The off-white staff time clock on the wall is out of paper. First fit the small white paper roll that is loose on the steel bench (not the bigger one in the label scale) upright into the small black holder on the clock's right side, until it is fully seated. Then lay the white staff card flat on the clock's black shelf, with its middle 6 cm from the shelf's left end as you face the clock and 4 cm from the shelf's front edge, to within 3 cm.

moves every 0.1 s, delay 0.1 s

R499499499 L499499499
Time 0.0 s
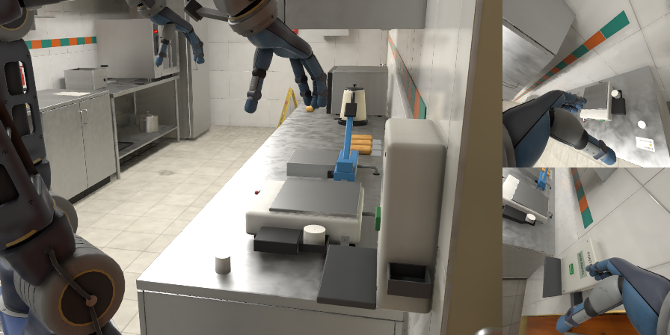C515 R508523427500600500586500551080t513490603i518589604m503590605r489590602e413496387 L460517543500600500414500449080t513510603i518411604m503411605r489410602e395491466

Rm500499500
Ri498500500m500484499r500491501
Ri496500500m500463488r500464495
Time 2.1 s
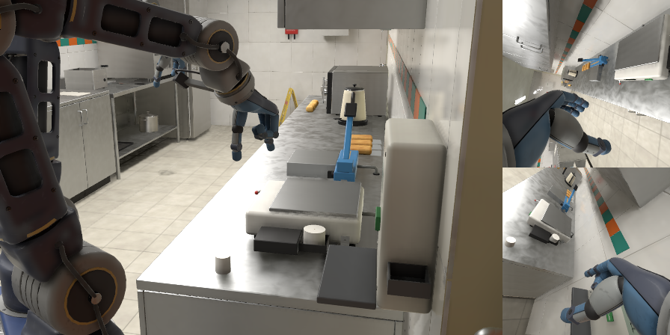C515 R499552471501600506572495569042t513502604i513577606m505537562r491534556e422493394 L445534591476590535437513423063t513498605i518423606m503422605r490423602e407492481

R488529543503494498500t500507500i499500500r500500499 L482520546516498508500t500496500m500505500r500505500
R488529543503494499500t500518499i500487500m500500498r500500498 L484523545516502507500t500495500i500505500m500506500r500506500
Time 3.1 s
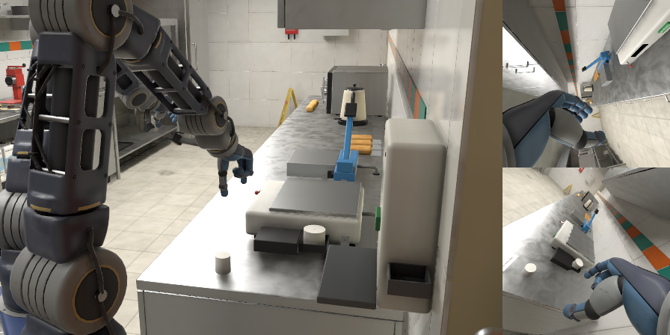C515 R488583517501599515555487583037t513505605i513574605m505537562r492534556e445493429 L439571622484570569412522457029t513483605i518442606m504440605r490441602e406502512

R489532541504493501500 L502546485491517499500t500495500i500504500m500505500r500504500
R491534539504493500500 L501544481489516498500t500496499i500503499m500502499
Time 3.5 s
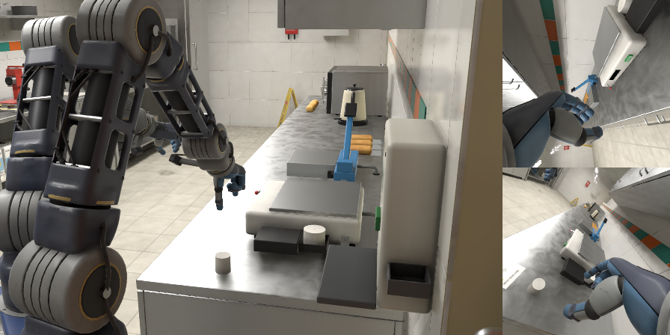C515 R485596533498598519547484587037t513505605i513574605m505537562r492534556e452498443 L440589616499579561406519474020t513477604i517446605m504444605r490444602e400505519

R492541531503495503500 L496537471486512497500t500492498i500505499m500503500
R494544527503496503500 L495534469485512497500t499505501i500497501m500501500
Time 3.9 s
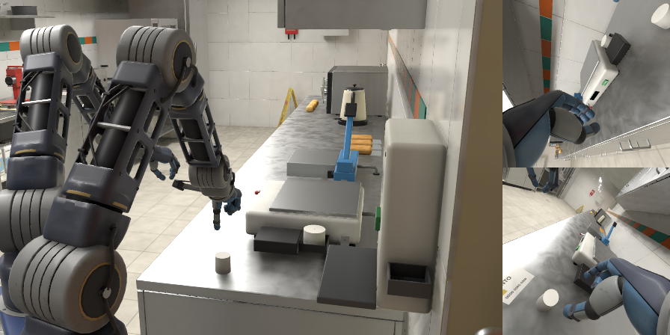C515 R482617548493597522541483589037t513505605i513574605m505537562r492534556e462513464 L439606601514591540403520489015t513474604i518447605m504446605r490445602e395511526

R496531513 L491526465484509497500t500502501
R498522507 L492521467483509496500
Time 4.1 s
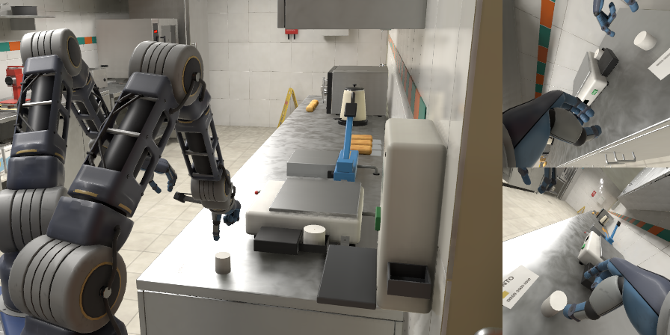C515 R481624551491597522541483590037t513505605i513574605m505537562r492534556e464518469 L437612594518595527402520493017t512476604i518446605m504446605r490445602e394513528

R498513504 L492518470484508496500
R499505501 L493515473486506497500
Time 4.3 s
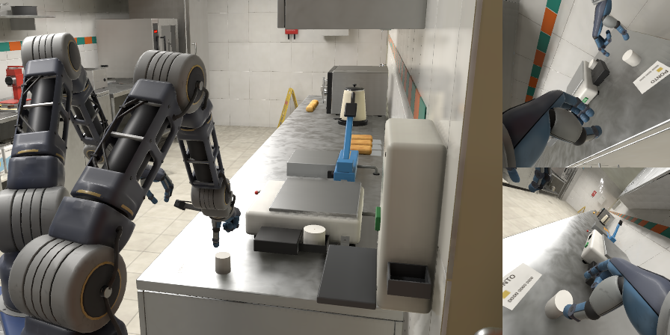C515 R481627552491597522541483590037t513505605i513574605m505537562r492534556e464521471 L436616587522596515403523496017t512476605i518446605m504446605r490445602e394515530

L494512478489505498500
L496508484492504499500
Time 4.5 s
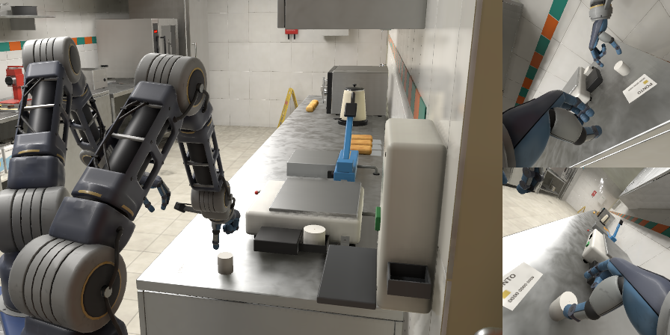C515 R480628552491597522541483590037t513505605i513574605m505537562r492534556e464521472 L434619583523597507403523497017t513476605i518446605m504446605r490445602e393516531

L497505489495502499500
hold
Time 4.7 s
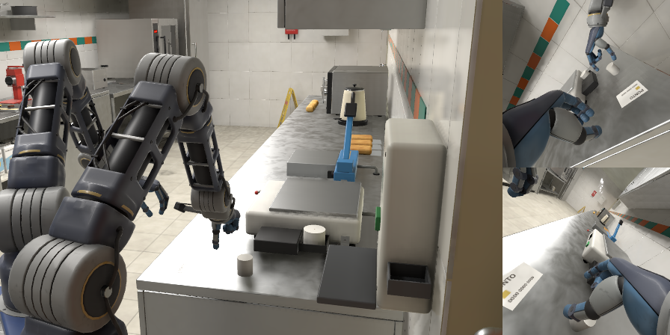C515 R480628552491597522541483590037t513505605i513574605m505537562r492534556e464521472 L434621579524597501403524498017t513476605i518446605m504446605r490445602e393517533

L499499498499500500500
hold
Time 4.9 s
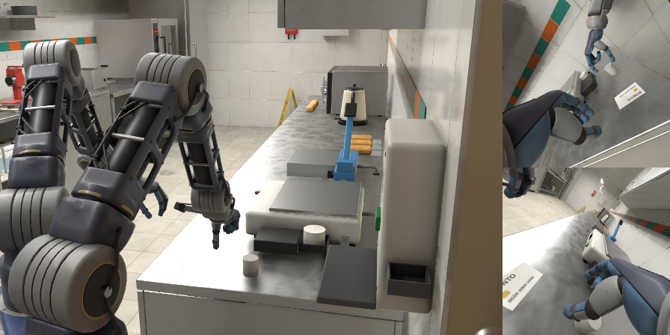C515 R480628552491597522541483590037t513505605i513574605m505537562r492534556e464521472 L434621579524597501403524498017t513476605i518446605m504446605r490445602e393517533

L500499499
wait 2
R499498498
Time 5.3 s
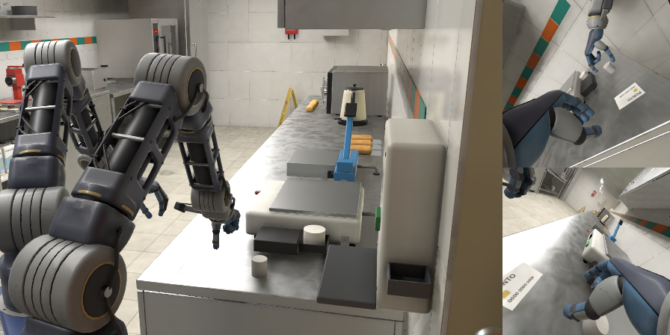C515 R480628552491597522541483590037t513505605i513574605m505537562r492534556e464521472 L434621579524597500403524498017t513476605i518446605m504446605r490445602e393517533

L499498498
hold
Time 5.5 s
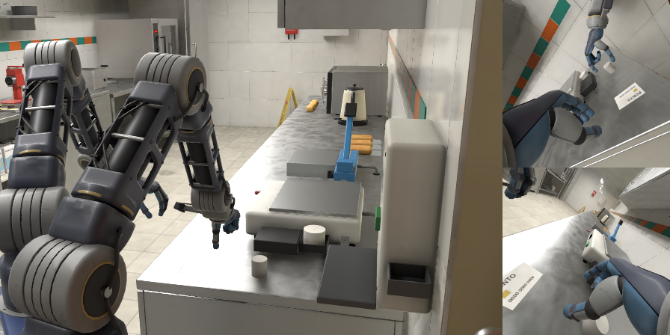C515 R480627552491597523541483590037t513505605i513574605m505537562r492534556e464521471 L434621579524597500403524498017t513476605i518446605m504446605r490445602e393517533

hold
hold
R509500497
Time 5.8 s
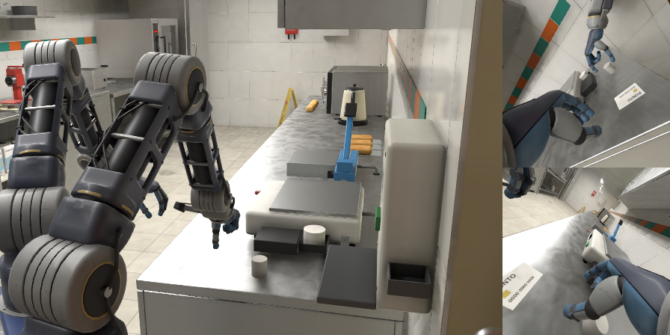C515 R480627552491597523541483590037t513505605i513574605m505537562r492534556e464521471 L434621579524597500403524498017t513476605i518446605m504446605r490445602e393517532

R520501494
R533502491 L500499499
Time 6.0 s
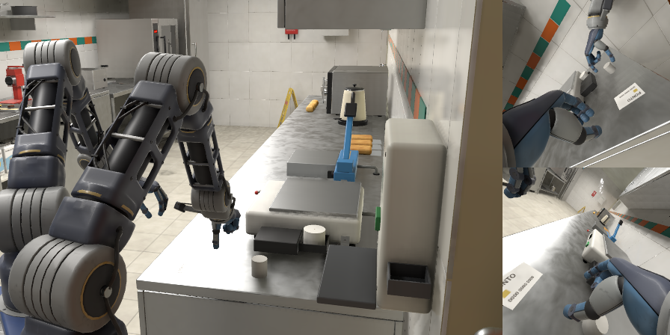C515 R482628552491597522541483590037t513505605i513574605m505537562r492534556e465521471 L434621579524597500403524498017t513476605i518446605m504446605r490445602e393517532

R539504490
R543508489
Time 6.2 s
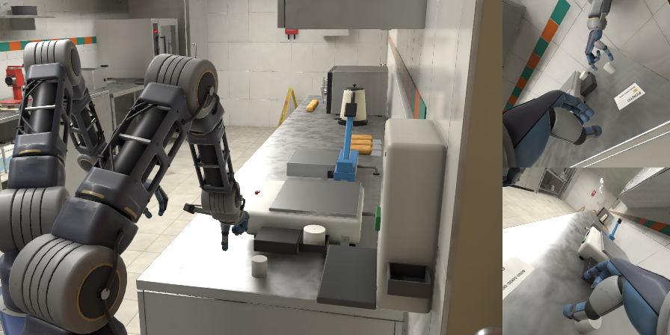C515 R491628549492597523541483590037t513505605i513574605m505537562r492534556e475523468 L434621579524597500403524498017t513476605i518446605m504446605r490445602e393517533

R540512490
R526519493
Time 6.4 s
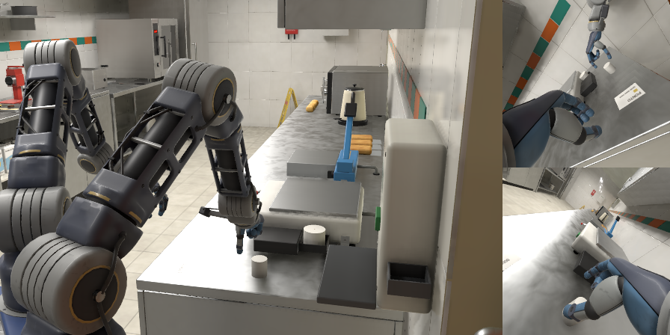C515 R497630548491597522541483590037t513505605i513574605m505537562r492534556e478525466 L434621579524597500403524498017t513476605i518446605m504446605r490445602e393517533

R510525497
R501522499
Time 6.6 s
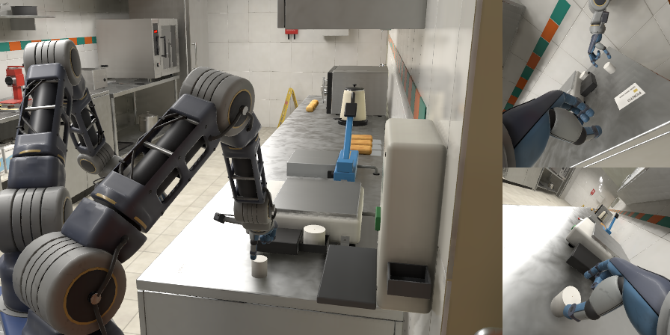C515 R504635546491597522541483590037t513505605i513574605m505537562r492534556e486531466 L434621579524597500403524498017t513476605i518446605m504446605r490445602e393517533

R499515499 L499499499
R499507499
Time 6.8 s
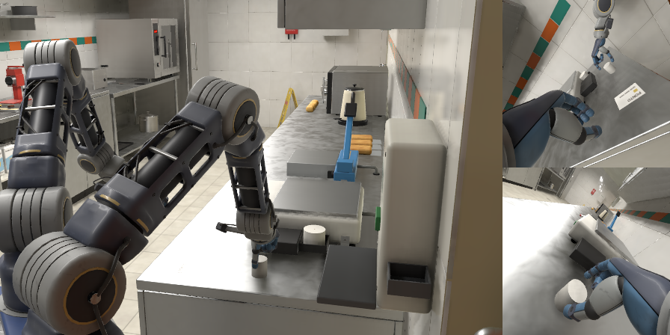C515 R504640546491597522541483590037t513505605i513574605m505537562r492534556e486533467 L434621579524597500403524498017t513476605i518446605m504446605r490445602e393517532

hold
hold
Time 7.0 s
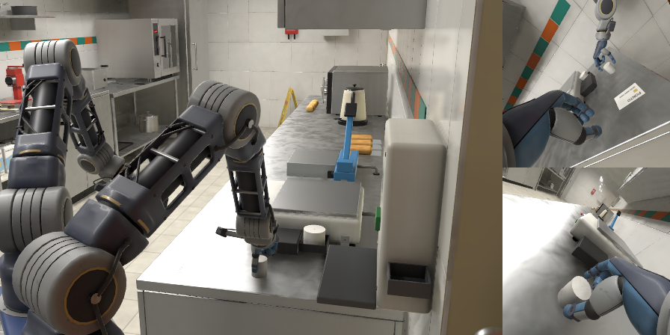C515 R504641546491597523541483590037t513505605i513574605m505537562r492534556e486534468 L434621579524597500403524498017t513476605i518446605m504446605r490445602e393517532

Rt500505500i500495500 L500499499
hold
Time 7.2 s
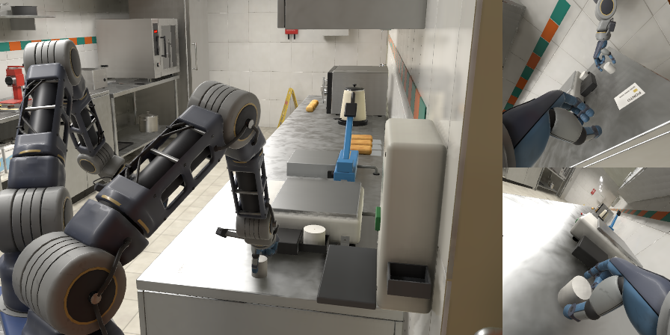C515 R504641546491597523541483590036t513506605i513573605m505537562r492534556e486534468 L434621579524597500403524498017t513476605i518446605m504446605r490445602e393517532

Ri500495500
Rt500504500i500495500
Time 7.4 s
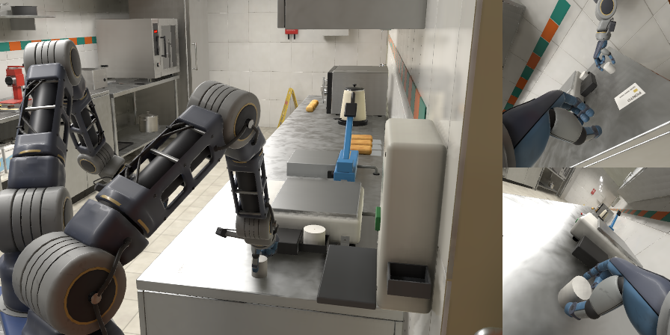C515 R504641546491597523541483590031t513509605i513569605m505537562r492534556e486534468 L434621579524597500403524498017t513476605i518446605m504446605r490445602e393517533

Ri500495500
Rt500504500i500495500
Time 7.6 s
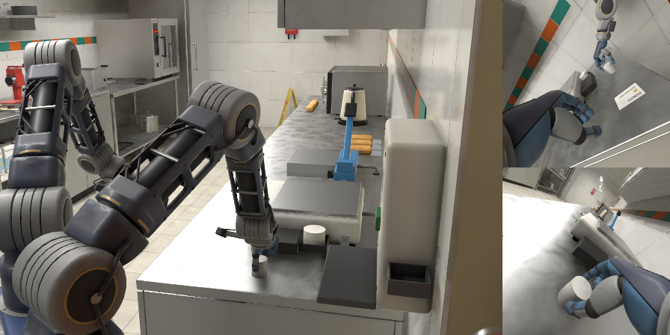C515 R504641546491597523541483590027t513511605i513566605m505537562r492534556e486534468 L434621579524597500403524498017t513476605i518446605m504446605r490445602e393517533

Rt500504500i500495500 L499499499
Rt500504500i500495500
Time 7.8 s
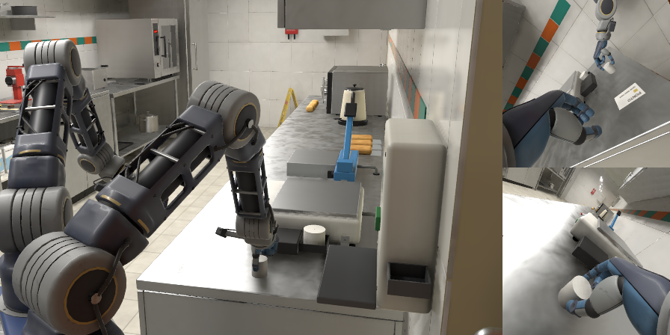C515 R504641546491597523541483590024t513513605i513563606m505537562r492534556e486534468 L434621579524597500403524498017t513476605i518446605m504446605r490445602e393517533

Rt500502500i500497500
Rt501508499i501491499m500500499r500500498
Rt501515497i502485496m500500497
Rt501517497i502483496r500500497
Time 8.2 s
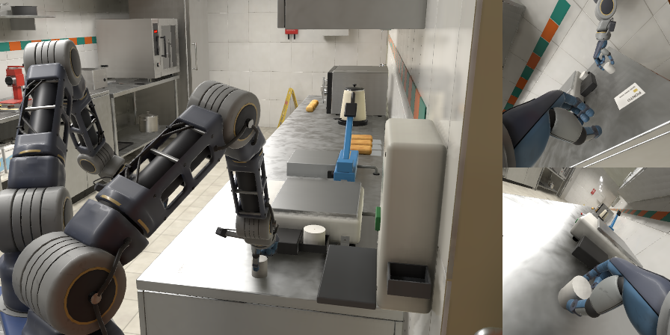C515 R504641546491597523541483590024t513513605i513562606m505537562r492534555e486534468 L434621579524597500403524498017t513476605i518446605m504446605r490445602e393517533

Rt501519496i502482495m500500497
Rm500500497r500500498
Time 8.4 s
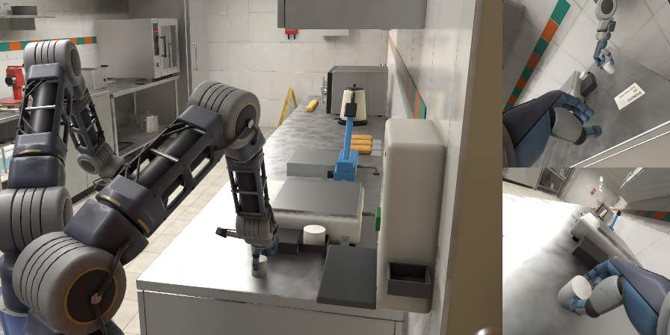C515 R504641546491597522541483590022t513514605i513561605m505537560r492534553e486534468 L434621579524597500403524498017t513476605i518446605m504446605r490445602e393517533

Rr500500498
Rm500500497r500500498
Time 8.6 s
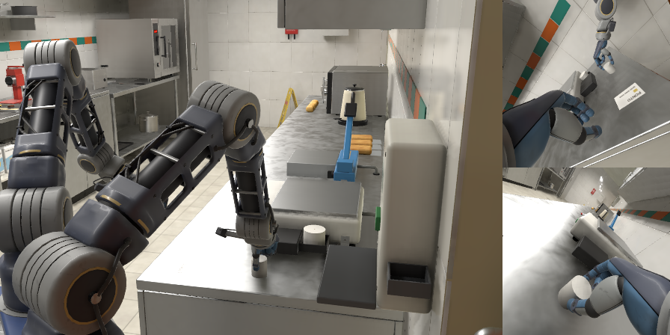C515 R504641546491597522541483590022t513514604i513561605m505537557r492534552e486534468 L434621579524597500403524498017t513476605i518446605m504446605r490445602e393517533

hold
Rm500500498r500500498
Rm500500498r500501498
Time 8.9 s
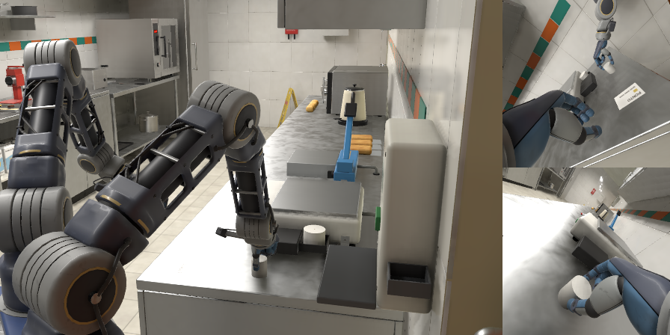C515 R504641546491597522541483590022t513514604i513561605m505537555r492534550e486534468 L434621579524597500403524498017t513476605i518446605m504446605r490445602e393517533

R500497498
R500488495500501500500
R500475491501503500500m500501499r500501498
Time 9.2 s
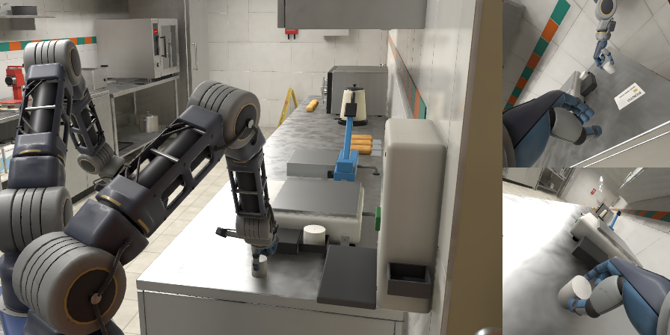C515 R504641546491597522541483590022t513514604i513561605m505537554r492535549e486532467 L434621579524597500403524498017t513476605i518446605m504446605r490445602e393517533

R501461487501505500500
R503453482500506499500
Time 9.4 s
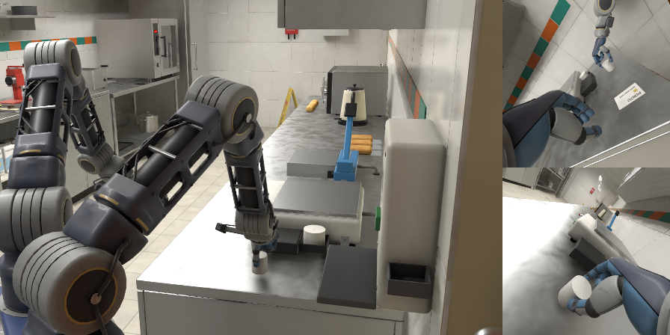C515 R504634544492597523543482588022t513514604i513561605m505537553r492535548e483526463 L434621579524597500403524498017t513476605i518446605m504446605r490445602e393517533

R504450477500507499500
R505451471500507499500
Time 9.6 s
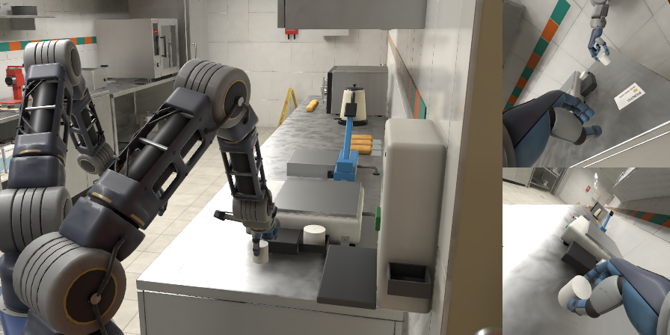C515 R505624540494597524547482586022t512514604i513561605m505538553r492536547e478517458 L434621579524597500403524498017t513476605i518446605m504446605r490445602e393517533

R507455466500509500500
R509460462499510500500
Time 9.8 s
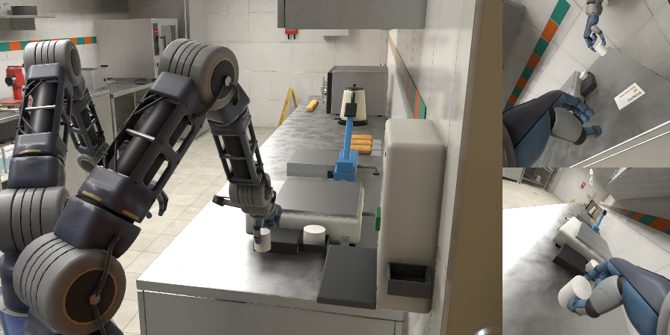C515 R507614533496597524552482583022t512514604i513561605m505538553r492536547e474510450 L434621579524597500403524498017t513476605i518446605m504446605r490445602e393517533

R512465457499512500500
R513470453500512500500
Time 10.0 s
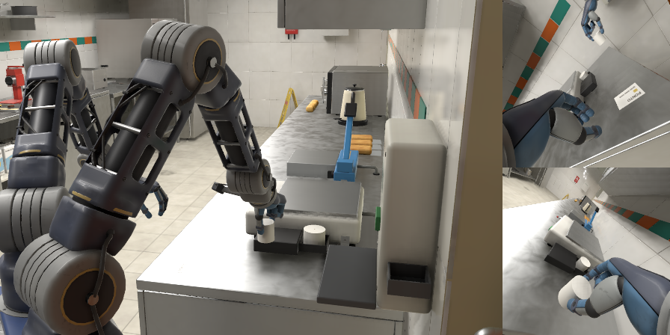C515 R509606525498597524559482579022t512514604i513561605m505538553r492536547e469504443 L434621579524597500403524498017t513476605i518446605m504446605r490445602e393517533

R514474451500513500500
R514477450500513500500
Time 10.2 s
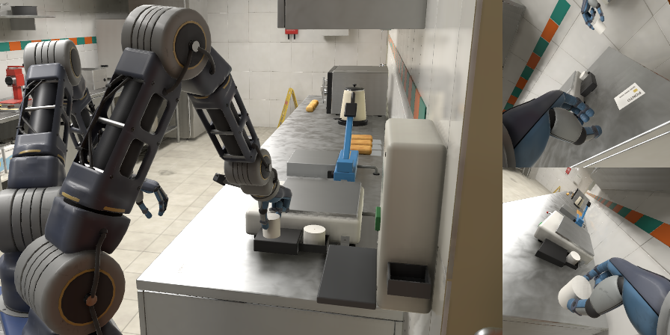C515 R511602518499597524564482575022t512514604i513561605m505538553r492536547e466501440 L434621579524597500403524498017t513476605i518446605m504446605r490445602e393517533

R514478450499513499500
R514478449499513499500
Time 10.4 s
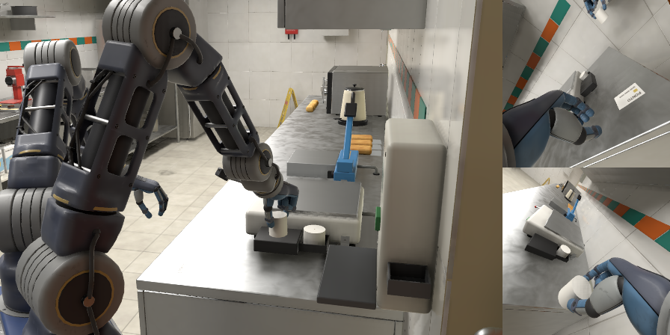C515 R515596504502597524573482566022t512514604i513561605m505538553r492536547e459496430 L434621579524597500403524498017t513476605i518446605m504446605r490445602e393517533

R512478449499514499500
R511478448499514499500
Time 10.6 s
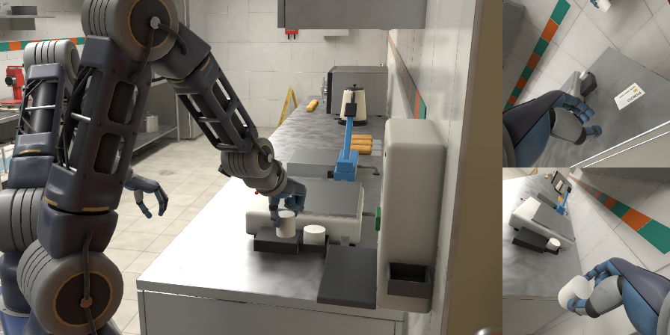C515 R518591494505597523579482559022t512514604i513561605m505538553r492536547e453493424 L434621579524597500403524498017t513476605i518446605m504446605r490445602e393517533

R508477449499514499500
R508477448499514500500
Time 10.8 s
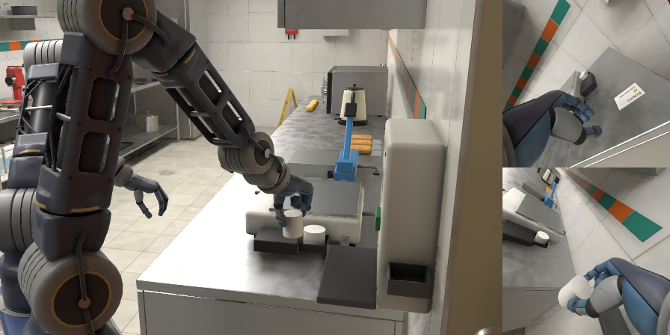C515 R519588486508597522583481553022t512514604i513561605m505538553r492536547e450492421 L434621579524597500403524498017t513476605i518446605m504446605r490445602e393517533

R505476449499514500500
R504476447499514500500
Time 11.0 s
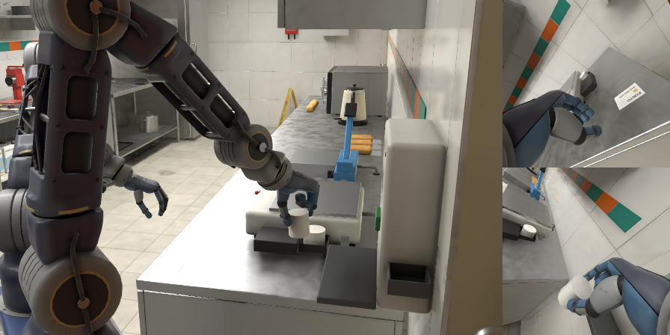C515 R521583475510597521588481544022t512514604i513561605m505538553r492536547e443491416 L434621579524597500403524498017t513476605i518446605m504446605r490445602e393517533

R502476447499514500500
R500476448499514500500
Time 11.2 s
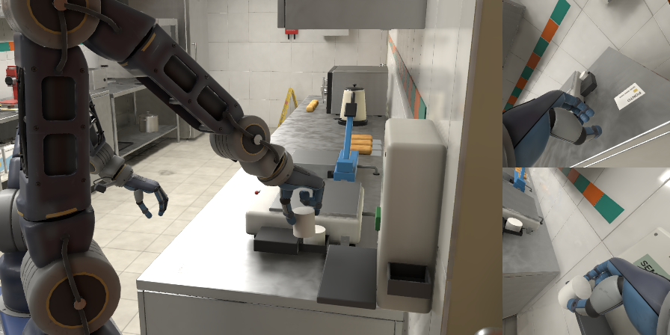C515 R522577461513597519593482532022t512514604i513561605m505538553r492536547e432490409 L434621579524597500403524498017t513476605i518446605m504446605r490445602e393517533

R498475448500514500500e462504490
R497476448500514500500e463505493
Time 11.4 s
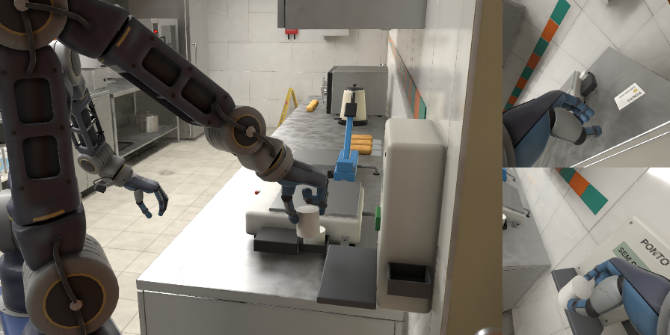C515 R522572450515597517596482522022t512514604i513561605m505538553r492536547e424491407 L434621579524597500403524498017t513476605i518446605m504446605r490445602e393517533

R498476448500515500500e469505495
R503477448500515501500e477504498
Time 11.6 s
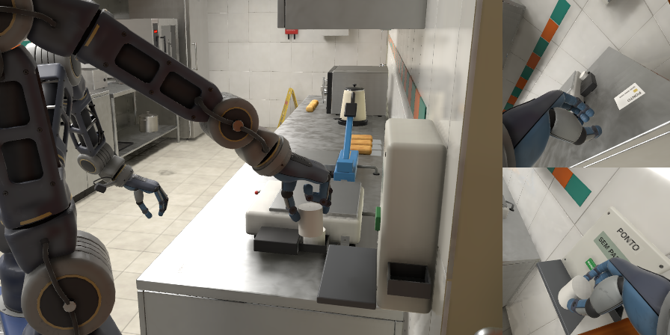C515 R522568442516597516597482515022t512514604i513561605m505538553r492536547e420492406 L434621579524597500403524498017t513476605i518446605m504446605r490445602e393517533

R513480450501515501500t503519496r500501500
R524484454501515500500
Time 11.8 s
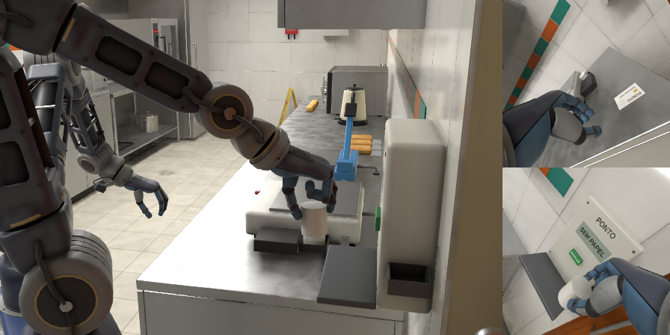C515 R523562429517597515598482501022t512514604i513561605m505538553r492536547e415493406 L434621579524597500403524498017t513476605i518446605m504446605r490445602e393517533

R535489462501512500500
R543495470501509500500
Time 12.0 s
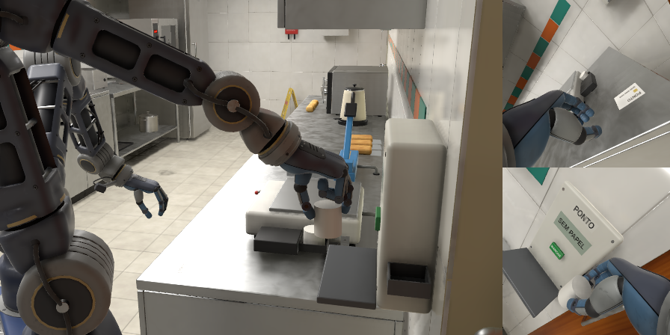C515 R529559419519597514598483490022t514514605i513561605m505538553r492536547e420492407 L434621579524597500403524498017t513476605i518446605m504446605r490445602e393517533

R544500480501506499500
R539502487501504499500
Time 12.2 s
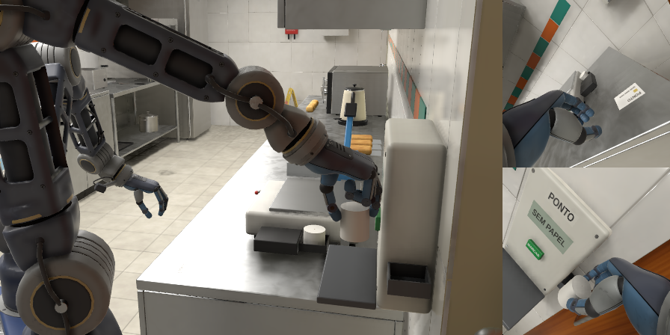C515 R538559414519597514597483485022t514514605i513561605m505538553r492537547e430491408 L434621579524597500403524498017t513476605i518446605m504446605r490445602e393517533

R528501492501503499500
R518501495
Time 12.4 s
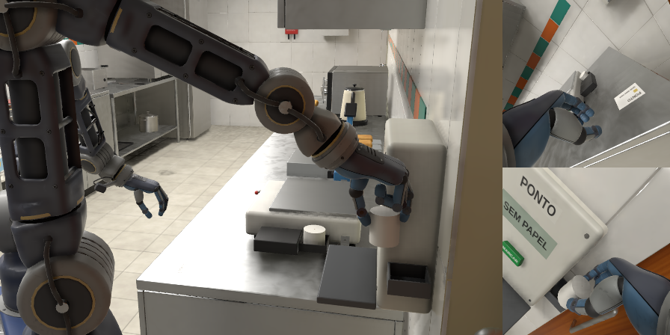C515 R546560412520597514597483482022t514514605i513561605m505538553r492537547e436490409 L434621579524597500403524498017t513476605i518446605m504446605r490445602e393517533

R508500496500501500500
R502499498500501500500
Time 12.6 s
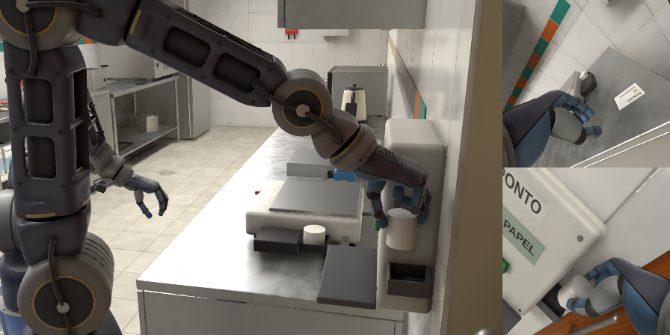C515 R549560411520597514597483481022t514514605i513561605m505538553r492537547e438491409 L434621579524597500403524498017t513476605i518446605m504446605r490445602e393517533

hold
hold
